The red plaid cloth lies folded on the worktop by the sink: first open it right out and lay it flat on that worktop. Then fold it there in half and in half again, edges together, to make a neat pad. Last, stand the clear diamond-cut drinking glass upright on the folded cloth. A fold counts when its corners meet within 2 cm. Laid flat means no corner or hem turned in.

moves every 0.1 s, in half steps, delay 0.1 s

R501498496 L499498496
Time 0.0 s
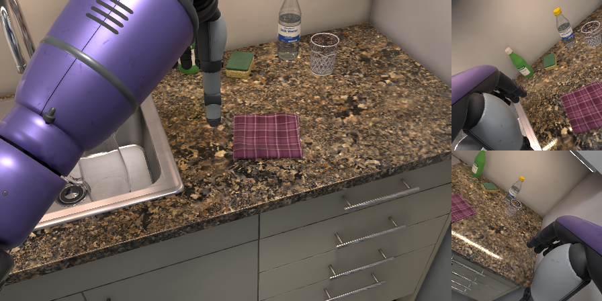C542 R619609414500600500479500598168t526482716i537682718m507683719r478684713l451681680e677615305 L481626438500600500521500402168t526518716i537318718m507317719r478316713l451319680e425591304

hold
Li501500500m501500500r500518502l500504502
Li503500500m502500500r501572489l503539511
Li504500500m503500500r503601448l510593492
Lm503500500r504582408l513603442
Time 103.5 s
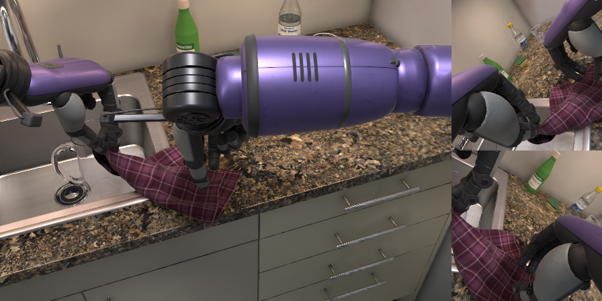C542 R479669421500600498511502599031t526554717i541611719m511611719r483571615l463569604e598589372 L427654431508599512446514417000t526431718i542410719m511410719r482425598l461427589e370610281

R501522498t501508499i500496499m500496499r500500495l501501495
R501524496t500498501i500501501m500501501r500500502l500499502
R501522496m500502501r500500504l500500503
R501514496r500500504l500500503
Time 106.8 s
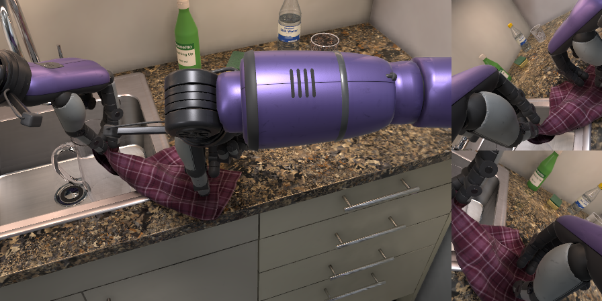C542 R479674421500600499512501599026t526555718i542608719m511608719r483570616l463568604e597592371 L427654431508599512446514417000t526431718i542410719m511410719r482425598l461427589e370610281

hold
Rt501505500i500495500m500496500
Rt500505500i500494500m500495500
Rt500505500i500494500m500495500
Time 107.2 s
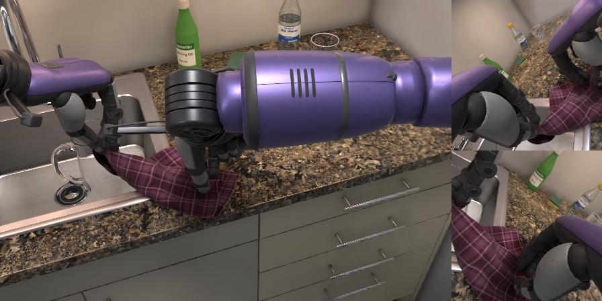C542 R479674422500600499512501599017t526560718i542603720m511604719r483570616l463568604e597592371 L427654431508599512446514417000t526431718i542410719m511410719r482425598l461427589e370610281

Rt500506500i500494500m500495500
Rt500506500i500499500m500495500
Rt500506499i500501499m500495500
Rt500507499m500495500
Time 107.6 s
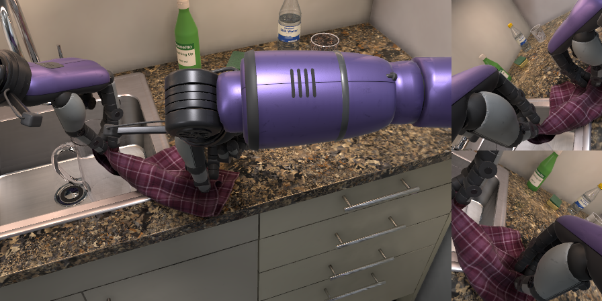C542 R479674421500600499512501599006t526565718i542598720m511597719r483570616l463568604e598592371 L427654431508599512446514417000t526431718i542410719m511410719r482425598l461427589e370610281

Rt500506500m500495500
Rt500501500m500495500
Rm500499500
Rt501510497i499497499m499496498r500500498l500500499
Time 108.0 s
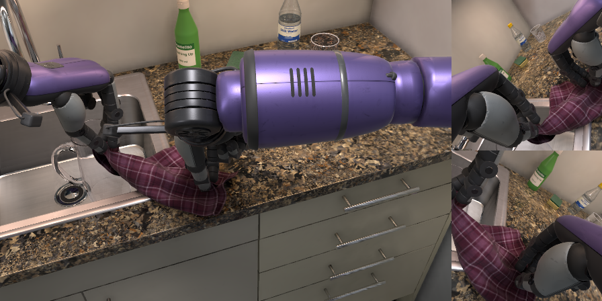C542 R479674421500600498512502599001t526569719i542599719m511592720r483570616l463568604e597592371 L427654431508599512446514417000t526431718i542410719m511410719r482425598l461427589e370610281

Rt502517495i499494498m499494497r500500495l500500495
Rt502522493i498492498m499491496r500500495l501501495
Rr500500495l502501496
Rr500501495l501501496
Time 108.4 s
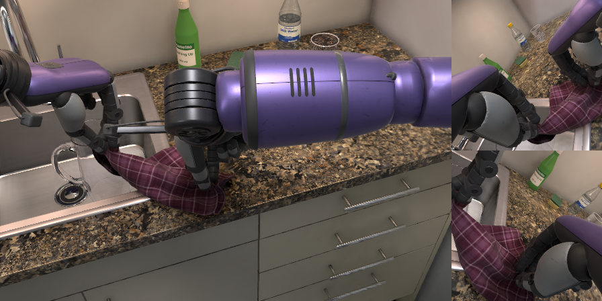C542 R479674421500600498512502599000t526571718i541595718m511592719r483570611l463569600e597592371 L427654431508599512446514417000t526431718i542410719m511410719r482425598l461427589e370610281

Rr499501495l501501496
Rr499501495l500501496
Rr499501495l500501496
Rr500501495l500501496
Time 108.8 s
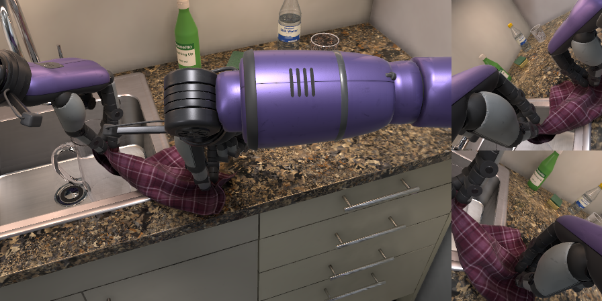C542 R479674421500600498512502599000t526571718i540594718m511592719r483571605l463571595e597592371 L427654431508599512446514417000t526431718i542410719m511410719r482425598l461427589e370610281

Rr500501496l500501496
Rr500502497l500501497
Rr499502498l500501498
Rr499503498l500501499
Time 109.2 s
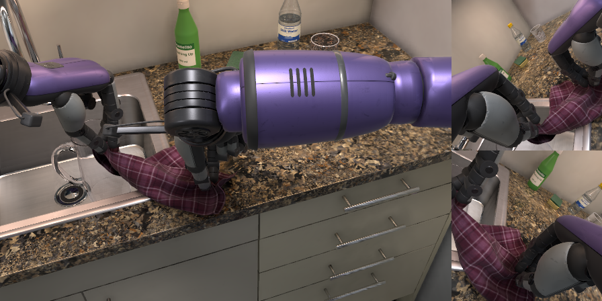C542 R479674421500600498512502599000t526571718i540594718m511592719r483572599l462572590e597592371 L427654431508599512446514417000t526431718i542410719m511410719r482425598l461427589e370610281

hold
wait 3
R501498496
R501482496
R501464498
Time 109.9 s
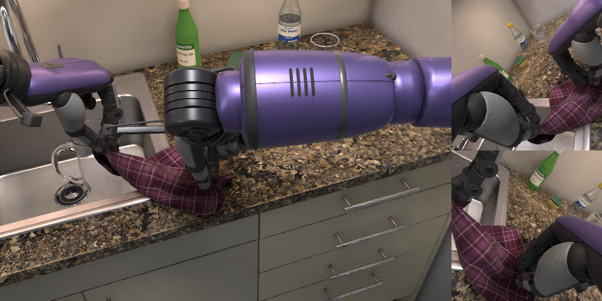C542 R479674421500600498512502599000t526572718i540595718m511592719r482575598l461573589e597592371 L427654431508599512446514417000t526431718i542410719m511410719r482425598l461427589e370610281

R502450501504496499500e497476508
R501444503509488499500e506468513
R502444507513480498500
R500456506509482499500
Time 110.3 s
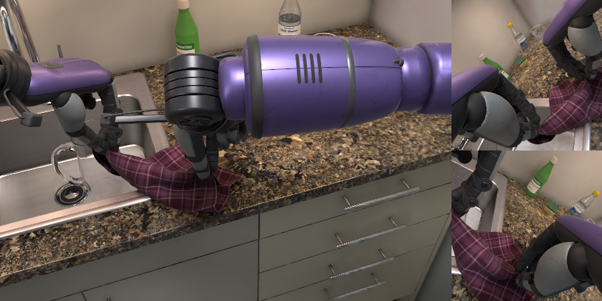C542 R479665422500600502508498600000t526572718i540595718m511592719r482575598l461573589e599587374 L427654431508599511446514417000t526431718i542410719m511410719r482425598l461427589e370610281

R499478502504492499500
R501494498
hold
hold
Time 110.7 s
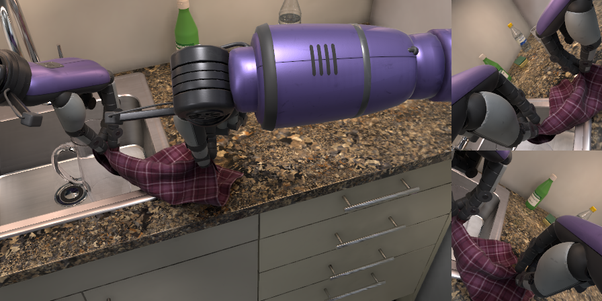C542 R479660423500600507500493600000t526572718i540595718m511592719r482575598l461573589e602584375 L427654431508599511446514417000t526431718i542410719m511410719r482425598l461427589e370610281

hold
hold
hold
Re491526490
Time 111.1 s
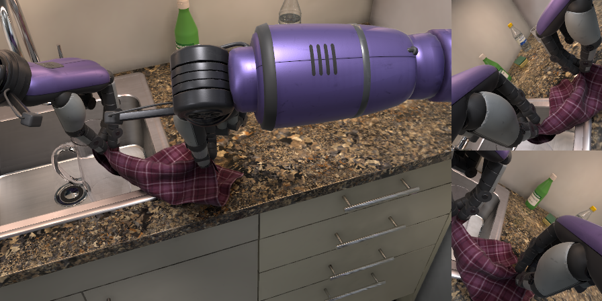C542 R479660423500600507500493600000t526572718i540595718m511592719r482575598l461573589e602584375 L427654431508599512446514417000t526431718i542410719m511410719r482425598l461427589e370610281

R501498498e488552481
Re489570472
Re488572470
Re484570469
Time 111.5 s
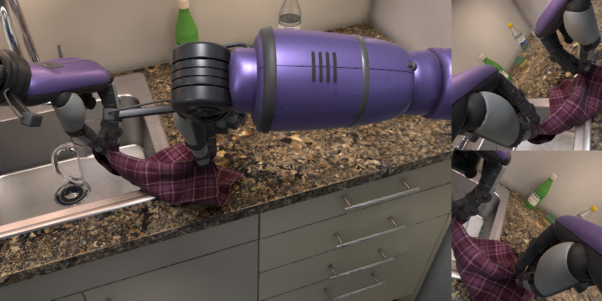C542 R479659423500600506500494600000t526572718i540595718m511592719r482575598l461573589e602592373 L427654431508599512446514417000t526431718i542410719m511410719r482425598l461427589e370610281

Re483566466
Re480564463
Re478560462
Re475558459
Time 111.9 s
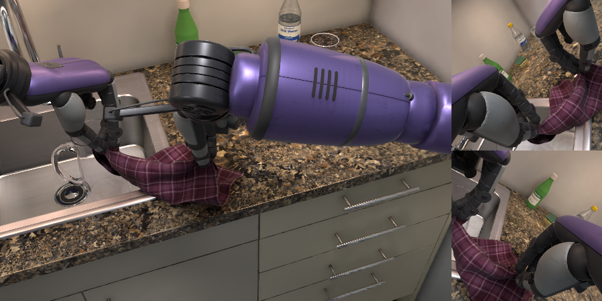C542 R479659423500600506500494600000t526572718i540595718m511592719r482575598l461573589e600605366 L427654431508599511446514417000t526431718i542410719m511410719r482425598l461427589e370610281

Re473556456
Re472552456
Re470548455
Re468544454
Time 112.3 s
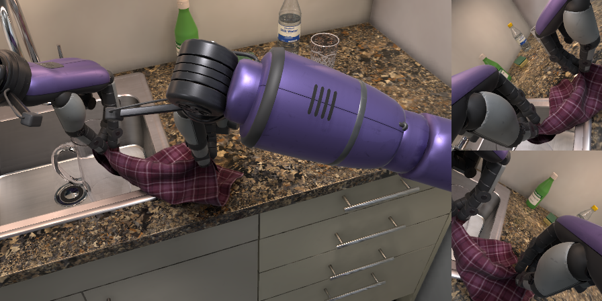C542 R479659424500600505500495600000t526572718i540595718m511592719r482575598l461573589e596617358 L427654431508599511446514417000t526431718i542410719m511410719r482425598l461427589e370610281

Re466542453
Re465538451
Re463534450
Re461530450
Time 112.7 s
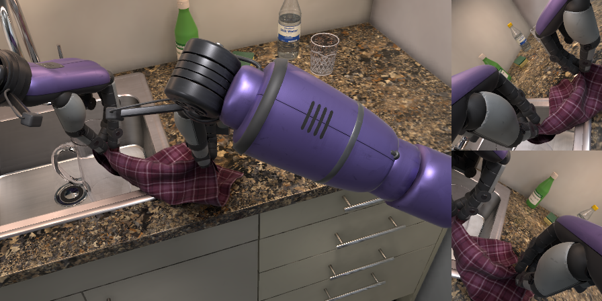C542 R479660424500600505500495600000t526572718i540595718m511592719r482575598l461573589e591627348 L427654431508599511446514417000t526431718i542410719m511410719r482425598l461427589e370610281

Re461526454
hold
hold
R501498498503500499500
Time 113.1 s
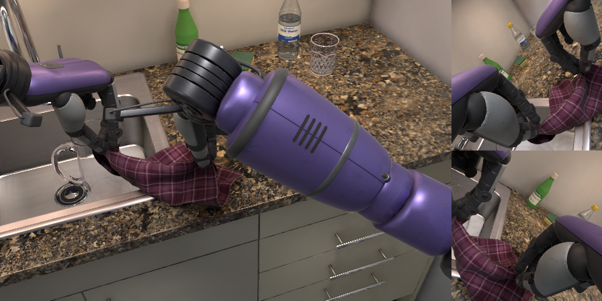C542 R479660423500600506500494600000t526572718i540595718m511592719r482575598l461573589e585633339 L427654431508599511446514417000t526431718i542410719m511410719r482425598l461427589e370610281

hold
hold
R503494497 L503494497500498500500
R515478501502496501500e521482531 L514480492500492500500
R528460506504492501500e549468558 L523466489502486501500
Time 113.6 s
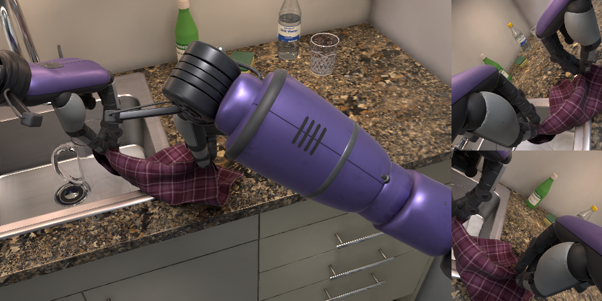C542 R479660423500600506500494600000t526572718i540595718m511592719r482575598l461573589e585633339 L427654431508599511447514417000t526431718i542410719m511410719r482425598l461427589e370610281

R537448509504490501500e564454575 L531456486503484503500
R539446510501488503500e566446577 L533456484503484503500
R536448511499488502500e564442575 L531460486501484503500
R536450511498490499500e553450560 L528462487501486503500
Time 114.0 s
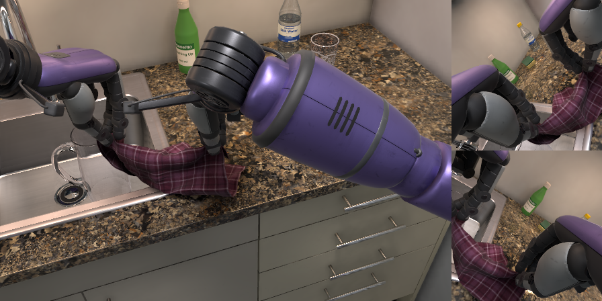C542 R486651425499599511493489599000t526572718i540595718m511592719r482575598l461573589e599627352 L433646429505599514457515411000t526431718i542410719m511410719r482425598l461427589e369609280

R536450511498490499500e539464540 L530460488499486502500
R535448509497488501500 L533458486499486502500
R536448507500488500500 L533456484501486503500
R538450507502490501500 L534458483501486503500
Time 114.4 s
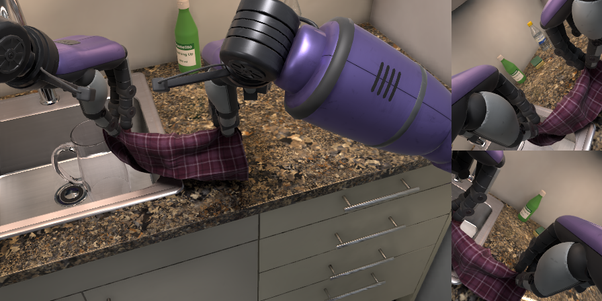C542 R493641427498599512485487598000t526572718i540595718m511592719r482575598l461573589e610621360 L438638427502599516468516407000t526431718i542410719m511410719r482425598l461427589e369609281

R537452503502490501500 L535460481501484503500
R538452501503490499500e536482519 L535460481499484502500
R539452497503492499500e545468527 L540460478500486500500
R540454495504492499500e555456535 L542458477502486501500
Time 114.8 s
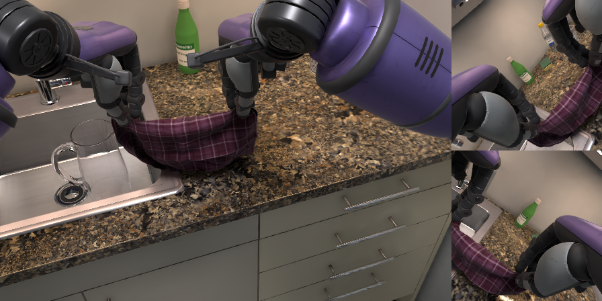C542 R501631429496599515477485596000t526572718i540595718m511592719r482575598l461573589e619619364 L445629423499598518481518404000t526431718i542410719m511410719r482425598l461427589e372609285

R541456494504490499500e562450535 L541460475501486503500
R541458492503490499500e560448533 L541462475499486502500
R541458492503490499500e553460524 L543462475500486500500
R539460491501492498500e542476513 L544464473500486500500
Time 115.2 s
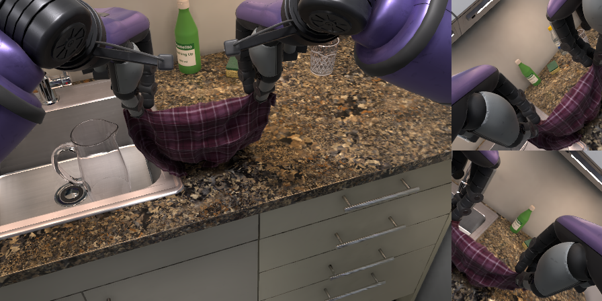C542 R509622428495598519471480594000t526572718i540595718m511592719r482575598l461573589e632610371 L453621419497598521492521402000t526431718i542410719m511410719r482425598l461427589e375609290

R538460488501492498500 L544462473501486503500
R538458490503490499500 L543460475501486503500
R539458491503490499500 L544462473500488500500
R539460491503492499500 L543464475499486502500
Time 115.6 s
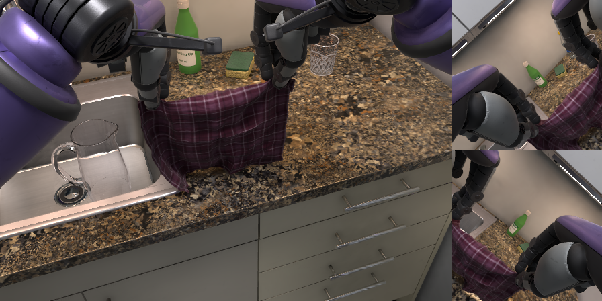C542 R517614427494597522465477591000t526572718i540595718m511592719r482575598l461573589e642606372 L462613414495597524504524403000t526431718i542410719m511410719r482425598l461427589e381609297

R539458491504492499500 L543464475499486502500
R538462490503492499500 L543466475499488502500
R525476494501496498500 L528476482499492502500
hold
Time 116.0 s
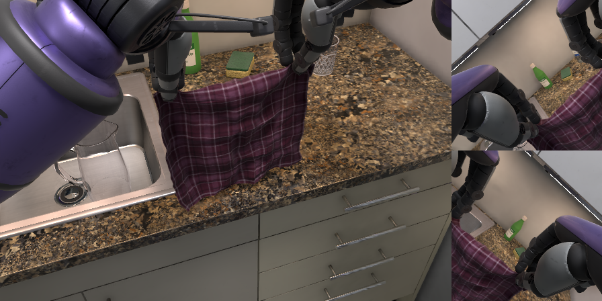C542 R526605425492596525459474587000t526572718i540595718m511592719r482575598l461573589e651603373 L470605409494596526515527405000t526431718i542410719m511410719r482425598l461427589e390607306

hold
hold
hold
R504496495
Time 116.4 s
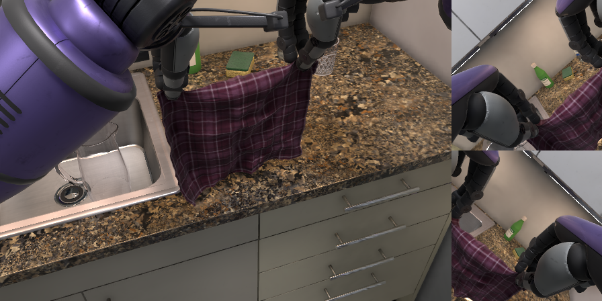C542 R526605425493597524458475587000t526572718i540595718m511592719r482575598l461573589e652603373 L471605408492596525516526405000t526431718i542410719m511410719r482425598l461427589e391607308

L504496495
R501498496 L503496497
L505496498
hold
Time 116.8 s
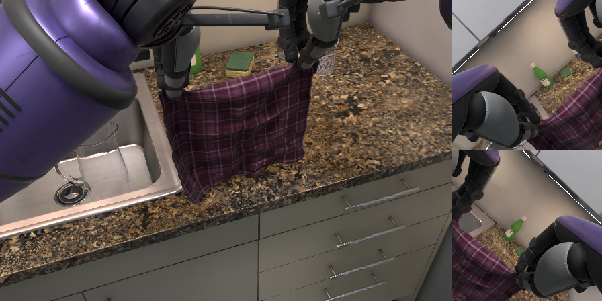C542 R527605425493597525458475587000t526572718i540595718m511592719r482575598l461573589e652603373 L472604408492597525516526405000t526431718i542410719m511410719r482425598l461427589e392606309

hold
hold
hold
hold
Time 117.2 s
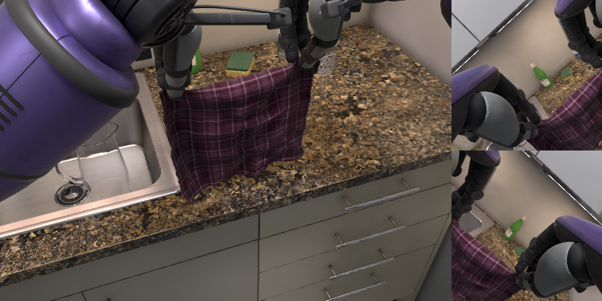C542 R527604425493597525458475587000t526572718i540595718m511592719r482575598l461573589e652603373 L472604408492597525516526405000t526431718i542410719m511410719r482425598l461427589e392606309

L501498496
hold
Re490522492
Re473546482
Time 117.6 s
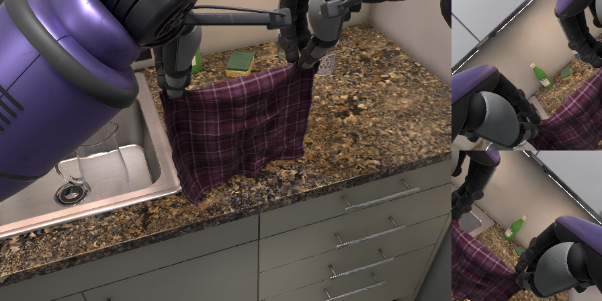C542 R527604425493597525458475587000t526572718i540595718m511592719r482575598l461573589e652603373 L472604408492597525516526405000t526431718i542410719m511410719r482425598l461427589e392606309

Re456566473
Re439584463
R498502495500500500500e439576463
Re446558467
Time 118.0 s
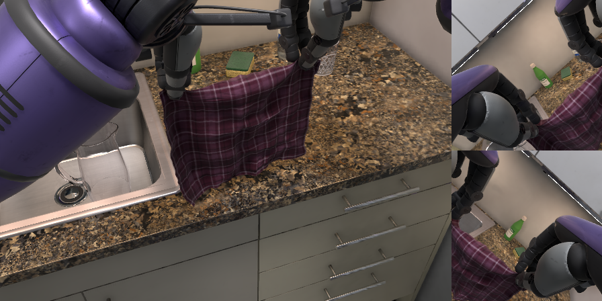C542 R527604425492597524458475587000t526572718i540595718m511592719r482575598l461573589e645613369 L472604408492597525516526405000t526431718i542410719m511410719r482425598l461427589e392607309

Re444552467
Re445548465
Re443546464
Re441544464
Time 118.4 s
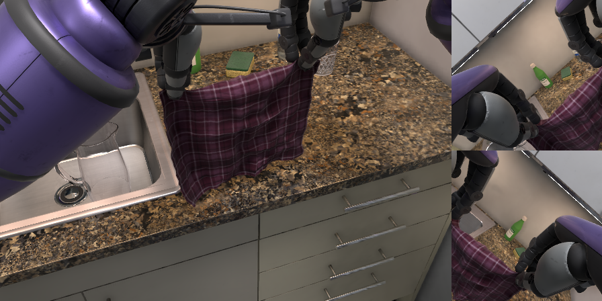C542 R527604425492597524458475587000t526572718i540595718m511592719r482575598l461573589e634624362 L472604408492597525516526405000t526431718i542410719m511410719r482425598l461427589e392606309

Re439540463
Re441534464
hold
Re486506493
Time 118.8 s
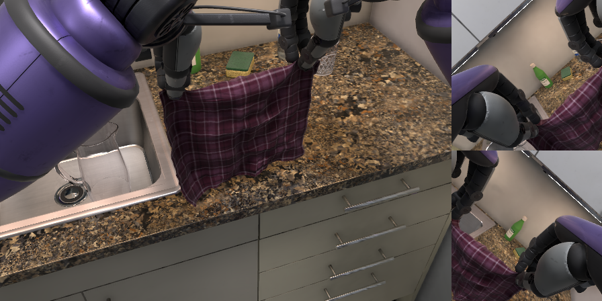C542 R527604425492597524458475587000t526572718i540595718m511592719r482575598l461573589e621633354 L472604408492597525516526405000t526431718i542410719m511410719r482425598l461427589e392606309

hold
hold
hold
R518498479503500499500e543496511 L518500479502500501500
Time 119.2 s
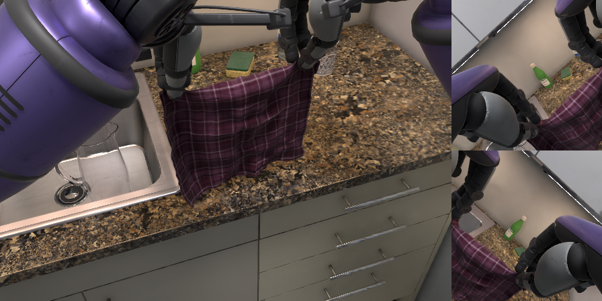C542 R527605425492597524458475587000t526572718i540595718m511592719r482575598l461573589e619634353 L472604408492597525516526405000t526431718i542410719m511410719r482425598l461427589e392607309

R538500461506500502500e586490521 L536502460504500501500
R548500451508500503500e609486523 L548502449506500502500
R548502451503498503500e604482519 L548500449505500504500
R542504454502498501500e579492505 L542504454503500503500
